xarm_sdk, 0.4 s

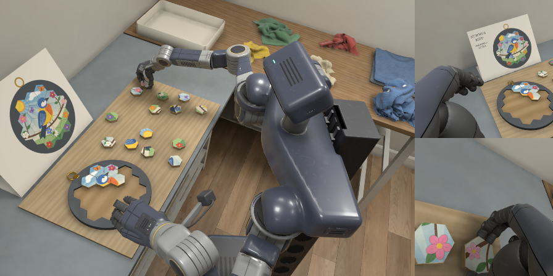R 462 -675 27, 0 0 -100, 67 -74 0, 45, tips 15 14 124, 24 75 125, 6 74 125, -10 41 65, -21 39 58. L 377 215 385, -2 -50 -87, -89 41 -21, 96, tips 15 12 123, 21 -106 124, 4 -106 125, -13 -107 122, -28 -104 102. Base. Camera 345 646 1122, -11 -67 -73, -99 2 13
right.set_servo_cartesian([462.0, -674.6, 27.4, -179.8, 0.1, 42.1])
right.set_gripper_position(403)
right.move_thumb(15.0, 13.8, 124.3)
right.move_index(23.6, 74.8, 125.1)
right.move_middle(6.2, 73.8, 124.8)
right.move_ring(-10.0, 40.5, 65.1)
right.move_little(-21.4, 39.0, 58.4)
left.set_servo_cartesian([377.0, 215.2, 384.8, -166.1, -26.9, -121.1])
left.set_gripper_position(850)
left.move_thumb(15.0, 12.0, 123.1)
left.move_index(21.1, -105.7, 124.2)
left.move_middle(4.0, -106.2, 125.3)
left.move_ring(-12.5, -106.9, 121.5)
left.move_little(-28.1, -104.4, 102.2)
base.move(0.0, 0.0, 0.0)

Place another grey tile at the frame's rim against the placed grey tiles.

right.set_servo_cartesian([461.6, -673.4, 43.1, -180.0, -0.2, 42.4])
right.set_gripper_position(261)
right.move_thumb(15.7, 21.6, 123.4)
right.move_index(23.7, 70.8, 124.7)
right.move_middle(6.2, 69.1, 124.1)
right.move_ring(-10.0, 40.5, 61.0)
right.move_little(-20.5, 39.5, 54.8)
base.move(-0.1, 0.0, 0.0)
